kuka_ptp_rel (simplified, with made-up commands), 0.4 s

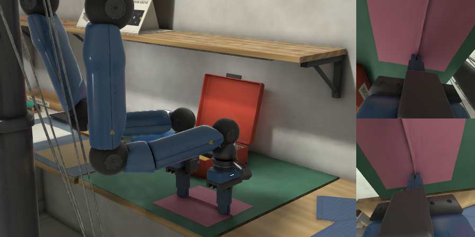R joints 15 -8 110 0 -102 -113, 372 -293 793, 0 0 -100, 99 15 0, 2. L joints -52 13 85 0 -98 -28, 348 -133 793, 0 0 -100, -99 -16 0, 2. Torso joints 688. Base. Camera -530 -1349 1425, 56 79 -26, 82 -58 0

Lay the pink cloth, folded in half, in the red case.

R: PTP_REL {A1 -6.95, A2 0.93, A3 9.73, A4 0.09, A5 -10.05, A6 6.56}
R: GRIP(0.7)
L: PTP_REL {A1 3.47, A2 -3.22, A3 14.80, A4 -0.39, A5 -11.03, A6 -3.61}
L: GRIP(0.0)
